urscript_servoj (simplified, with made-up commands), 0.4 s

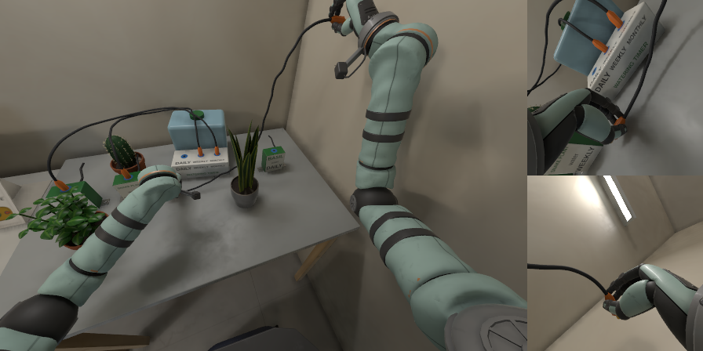R joints 65 34 18 104 40 -64 10, 668 -331 479, 94 -9 -34, 35 18 92, 8, tips 13 31 103, 20 51 105, 5 51 104. L joints 53 24 -31 94 42 -106 71, 618 126 29, 8 18 -98, -100 4 -7, 9, tips 13 -31 103, 19 -52 105, 5 -52 104. Torso joints 163. Base. Head -16 34. Camera 201 -26 516, 65 -23 -73, -27 -96 6
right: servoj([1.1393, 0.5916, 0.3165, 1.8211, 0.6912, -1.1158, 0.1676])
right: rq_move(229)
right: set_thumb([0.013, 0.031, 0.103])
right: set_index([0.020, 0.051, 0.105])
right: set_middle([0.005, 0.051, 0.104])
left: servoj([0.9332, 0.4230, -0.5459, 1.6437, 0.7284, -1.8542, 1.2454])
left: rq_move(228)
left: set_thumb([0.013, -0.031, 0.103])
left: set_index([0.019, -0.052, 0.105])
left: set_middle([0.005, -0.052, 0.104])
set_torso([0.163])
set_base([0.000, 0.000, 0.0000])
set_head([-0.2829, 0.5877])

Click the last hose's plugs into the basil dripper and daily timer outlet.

right: servoj([1.2401, 0.5300, 0.3920, 1.7781, 0.6857, -1.2954, 0.3551])
right: rq_move(255)
right: set_thumb([0.015, 0.050, 0.095])
right: set_index([0.018, 0.041, 0.101])
right: set_middle([0.004, 0.042, 0.100])
left: servoj([0.9547, 0.3783, -0.3732, 1.7734, 0.7668, -2.0595, 1.4227])
left: rq_move(255)
left: set_thumb([0.015, -0.048, 0.095])
left: set_index([0.018, -0.042, 0.102])
left: set_middle([0.004, -0.044, 0.100])
set_base([0.000, 0.000, -0.0004])
